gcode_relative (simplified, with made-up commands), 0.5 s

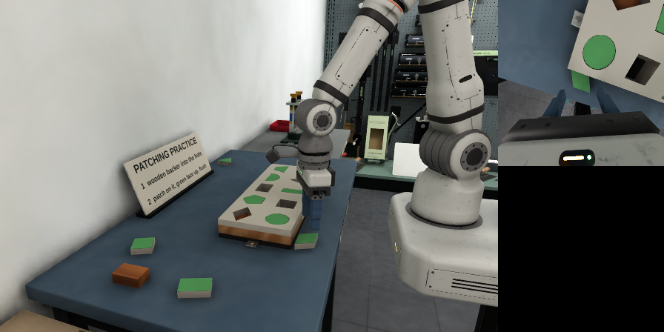R 361 161 68, 0 0 -100, 36 -93 0, 59. Base. Camera 294 863 420, 27 -91 -32, -96 -28 -1

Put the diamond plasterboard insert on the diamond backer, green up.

G91 G1 X-0.2 Y-0.7 Z-20.2 A0.0 B0.0 C0.3 S52.1
